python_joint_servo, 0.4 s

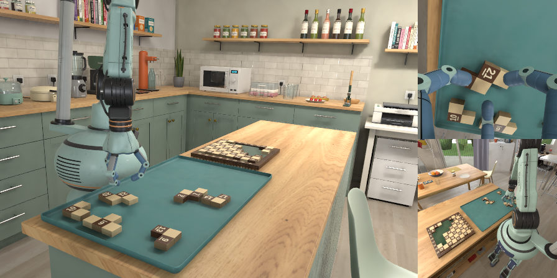R joints 134 35 122 11 29 -40, -306 -301 906, 1 0 -100, -23 -97 0, 47, tips 0 -31 133, 27 16 133, -27 16 132. Torso joints 291. Base. Camera -940 -890 1245, 87 44 -24, 46 -89 5
arm.servo_j([2.334, 0.603, 2.127, 0.190, 0.506, -0.704])
arm.gripper.move(0.047)
arm.move_thumb(0.000, -0.031, 0.133)
arm.move_index(0.027, 0.016, 0.133)
arm.move_middle(-0.027, 0.016, 0.132)
torso.move(0.291)
base.move(0.000, 0.000, 0.000)

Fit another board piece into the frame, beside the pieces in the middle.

arm.servo_j([2.520, 0.726, 1.938, 0.128, 0.573, -0.783])
arm.gripper.move(0.046)
arm.move_thumb(0.000, -0.032, 0.133)
